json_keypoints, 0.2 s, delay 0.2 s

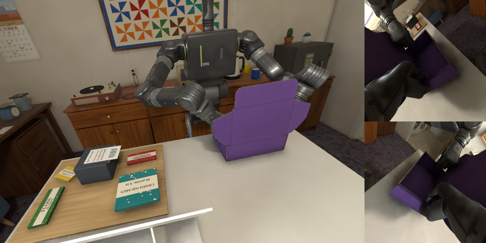R 526 -116 64, 7 0 -100, 1 100 0, 0, tips 16 36 124, 18 55 125, 6 45 63, -10 42 56, -22 41 51. L 520 110 65, 7 0 -100, -7 100 0, 0, tips 15 -38 124, 16 -57 125, 7 -45 63, -10 -41 56, -22 -41 51. Base. Camera 1023 -313 458, -87 9 -49, 16 98 -10
{"right": {"points": [518.3, -115.6, 183.5, 526.4, -125.5, 63.7, 526.5, -105.5, 63.8], "thumb": [16.0, 36.3, 124.0], "index": [17.5, 55.4, 125.1], "middle": [6.3, 44.5, 63.3], "ring": [-10.4, 41.8, 56.3], "little": [-21.8, 41.2, 51.1]}, "left": {"points": [511.2, 109.5, 184.2, 519.0, 120.0, 64.5, 520.4, 100.1, 64.5], "thumb": [15.2, -38.2, 124.3], "index": [16.0, -57.4, 125.0], "middle": [6.7, -45.2, 63.1], "ring": [-9.9, -41.4, 56.5], "little": [-21.7, -41.4, 51.3]}, "base": [0.0, 0.0, 0.000]}

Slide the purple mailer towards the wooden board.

{"right": {"points": [518.0, -114.1, 183.7, 526.1, -124.3, 64.0, 526.3, -104.3, 64.0], "thumb": [16.8, 52.2, 118.0], "index": [19.1, 39.6, 119.1], "middle": [6.3, 44.6, 63.2], "ring": [-10.3, 43.7, 55.3], "little": [-21.7, 42.1, 51.2]}, "left": {"points": [511.4, 110.2, 183.9, 519.3, 120.6, 64.2, 520.6, 100.5, 64.3], "thumb": [17.0, -55.1, 117.9], "index": [18.8, -41.6, 118.7], "middle": [6.7, -45.3, 63.0], "ring": [-10.0, -43.4, 55.6], "little": [-21.3, -41.4, 51.2]}, "base": [14.8, -50.9, -0.002]}
